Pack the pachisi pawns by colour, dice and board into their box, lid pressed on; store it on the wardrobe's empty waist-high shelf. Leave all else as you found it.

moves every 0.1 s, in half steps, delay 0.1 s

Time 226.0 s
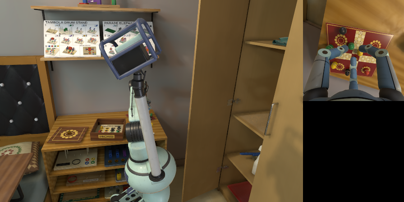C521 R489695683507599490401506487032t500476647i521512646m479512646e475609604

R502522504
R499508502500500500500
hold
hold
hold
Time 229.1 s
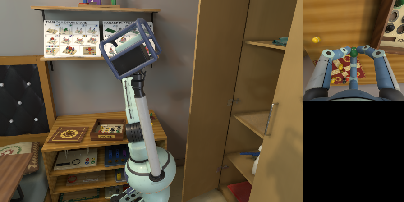C521 R466686646501599489409506542017t500484646i515509646m485509646e462581578

R446494419499534502500t500506497i492495496m508495496
R446496419497536501500
R447498420497536501500i492496496
R449500418499536502500m507496496
R449502418499534502500
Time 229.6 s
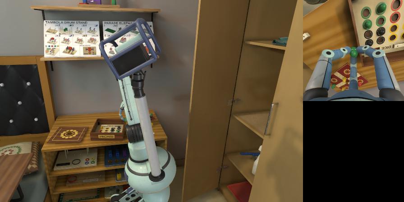C521 R451685624497599489428506569017t500484646i515509646m485508646e456572561

R447504420499534502500i492495496m508495496
R454512431500532500500
R466524449500524500500t500507497i491494495m510495495
R479536467497514501500
R489548483
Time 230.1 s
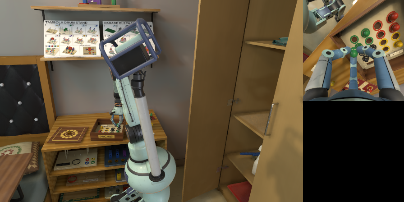C521 R438688605494599491451505587017t500484646i515509645m485509646e453568547

R496552492
R498548499
R501536498
hold
R500502500
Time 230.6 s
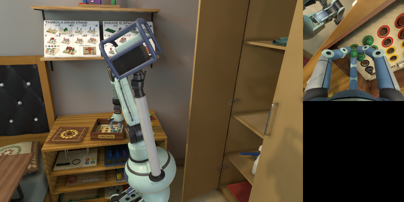C521 R437700603494599489453507588017t500484646i515508645m486509645e450572554

hold
hold
hold
R500506507
R500514512
R501518510
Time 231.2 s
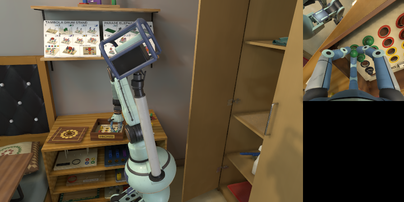C521 R437701603494599489453506588017t500484646i515508645m486509645e450572555

R501518503i490495496m509494496
R500516500
R500512500t500505498i493497497m507496497
R500508500t500502499i498499499m503499499
Rt500499500i501500500m499501500
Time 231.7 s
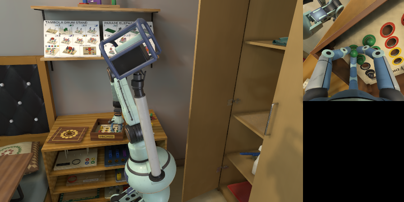C521 R437705605494599489453506588017t500484646i515509646m485508646e448574559

Rt500497500i503501500m497502500
Rt500496500i503502500m496503500
hold
hold
R500474500m497502501
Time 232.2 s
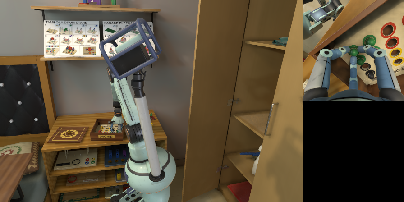C521 R437705604494599489453506588024t500480646i518510646m484510645e448574559

R502448501m496502501
R504428508502502501500t500498500m498501501
R512424522502504501500t500497500i501501500
R525444553503514499500
R539470579506524499500i502501500
